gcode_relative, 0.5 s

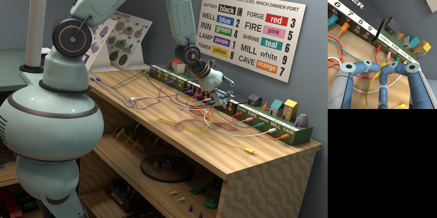R 552 -154 103, 72 -18 -67, -1 -97 25, 6, tips 0 -13 133, 5 3 129, -11 9 133. Base. Camera -437 -1158 539, 54 77 -34, 84 -54 11

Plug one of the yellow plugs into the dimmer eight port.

G91 G1 X17.8 Y72.8 Z-37.1 A12.4 B-0.1 C17.3 S0.0
